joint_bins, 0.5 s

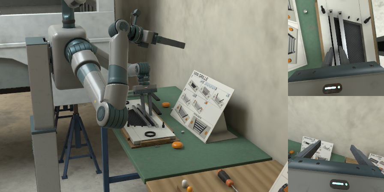R joints 11 65 57 142 -95 91 24, 436 -464 513, 94 15 -29, 17 -98 5, 128. L joints 53 21 -73 117 -119 86 -4, 456 -49 36, 0 -34 -94, -100 0 0, 25. Torso joints 819. Base. Camera -173 -1973 816, 29 90 -32, 95 -30 -1

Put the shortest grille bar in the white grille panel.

128 128 128 128 128 128 128 255 135 134 137 143 136 139 146 50 128 128 128 128
